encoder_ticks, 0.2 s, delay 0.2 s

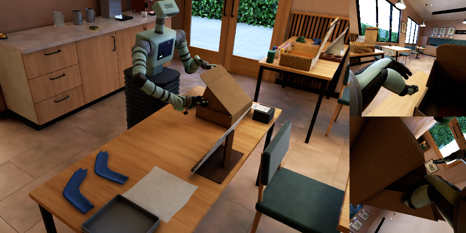R joints 52 62 -77 95 -92 -42 88, 587 -183 145, 99 11 10, -11 99 0, 0, tips 12 33 103, 18 42 104, 2 42 105. L joints 19 20 -30 133 -2 -97 135, 493 145 204, 76 -38 -53, -55 -81 -21, 28, tips 13 -19 105, 18 -59 106, 4 -59 105. Torso joints 223. Base. Camera 1295 -1673 968, -47 73 -50, 83 56 2
2635,2755,1175,3130,1004,1573,3048,0,12,33,103,18,42,104,2,42,105,2259,2278,1707,3558,2023,948,3581,28,13,-19,105,18,-59,106,4,-59,105,223,0,0,2048

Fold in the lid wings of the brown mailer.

2634,2753,1174,3129,1004,1572,3049,0,16,61,88,17,27,96,4,28,97,2287,2347,1756,3624,2188,903,3465,27,13,-19,105,18,-59,106,4,-59,105,223,0,0,2048
